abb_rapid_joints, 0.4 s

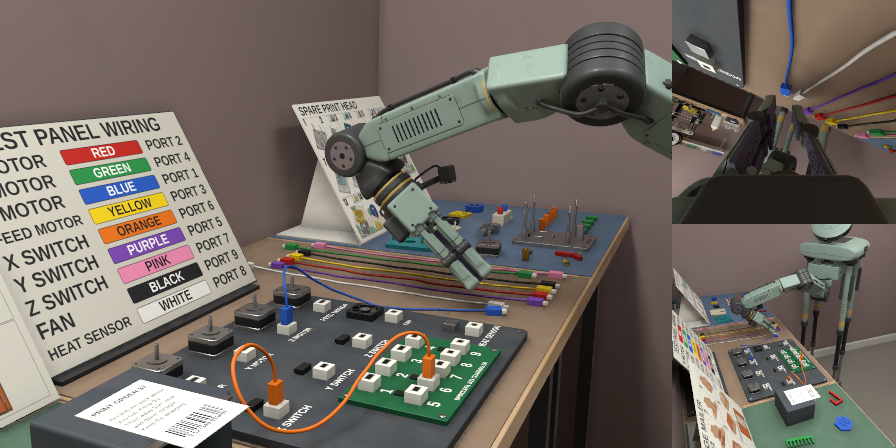R joints -5 121 128 75 -142 -115 -37, 644 -136 907, -58 46 -67, -35 -88 -31, 20. Torso joints 600. Base. Camera 1065 800 1199, -23 -95 -22, -97 23 0
MoveAbsJ [-4.8,120.5,127.6,74.6,-142.5,-115.2,-36.9], vmax, fine, tool0;
g_MoveTo 20.3;
Set_torso [599.9];
Set_base [0.0,0.0,0.0];

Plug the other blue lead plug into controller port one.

MoveAbsJ [-7.5,118.2,124.4,77.2,-139.6,-113.8,-39.3], vmax, fine, tool0;
